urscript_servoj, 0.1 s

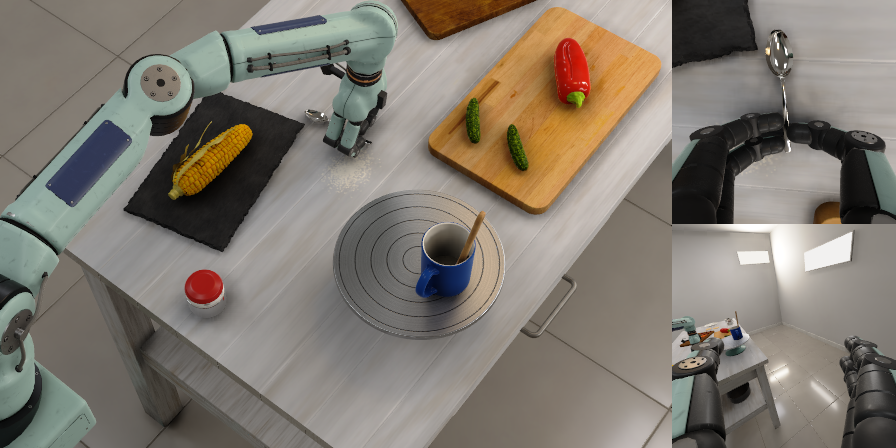R joints 4 -1 -4 145 76 66 -67, 467 -70 1231, 49 86 -12, 84 -51 -20, 152, tips 0 -92 177, 15 90 178, -15 90 178. L joints -78 -63 -108 45 141 -103 69, 146 929 862, -8 -6 -100, -10 99 -5, 1, tips 0 15 158, 15 -9 160, -15 -10 159. Torso joints 542. Camera 917 -7 2462, -36 41 -84, 78 62 -3
servoj([0.0721, -0.0123, -0.0750, 2.5254, 1.3286, 1.1554, -1.1671]) # right
rq_move(0) # right
set_thumb([0.000, -0.092, 0.177]) # right
set_index([0.015, 0.090, 0.178]) # right
set_middle([-0.015, 0.090, 0.178]) # right
servoj([-1.3636, -1.0976, -1.8891, 0.7774, 2.4671, -1.7985, 1.2006]) # left
rq_move(253) # left
set_thumb([0.000, 0.015, 0.158]) # left
set_index([0.015, -0.009, 0.160]) # left
set_middle([-0.015, -0.010, 0.159]) # left
set_torso([0.542])

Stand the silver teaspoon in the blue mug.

servoj([-1.3634, -1.0966, -1.8890, 0.7757, 2.4703, -1.8038, 1.2014]) # left
rq_move(255) # left
set_thumb([0.000, 0.012, 0.157]) # left
set_index([0.015, -0.007, 0.159]) # left
set_middle([-0.015, -0.008, 0.159]) # left
